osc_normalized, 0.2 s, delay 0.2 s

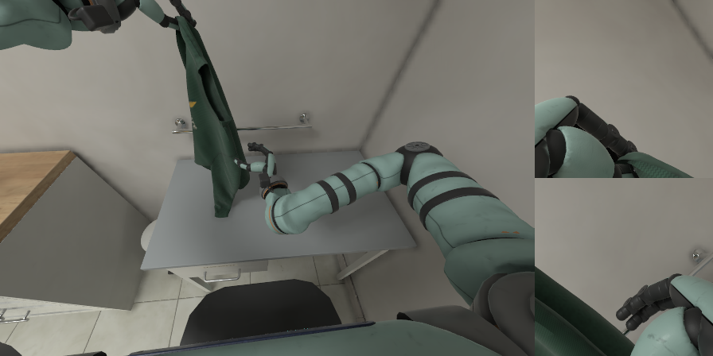R 437 16 562, 60 80 -4, 80 -60 0, 50, tips 13 9 104, 18 71 106, 3 71 105. L 524 94 812, 41 -65 -64, -64 30 -71, 0, tips 12 -31 105, 18 -41 105, 3 -38 105. Base. Head -6 49. Camera 85 -7 881, 64 -7 -77, -10 -99 0

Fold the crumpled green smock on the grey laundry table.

[0.048, 0.059, -0.004, 0.000, 0.000, 0.000, -0.23, 0.000, 0.000, 0.000, 0.000, 0.000, 0.000, 0.000, 0.000, 0.000, 0.000, 0.000, 0.000, 0.000, 0.000, 0.000, 1.00, 0.000, 0.000, 0.000, 0.000, 0.000, 0.000, 0.000, 0.000, 0.000, 0.000, 0.000, 0.000, 0.000, 0.000]
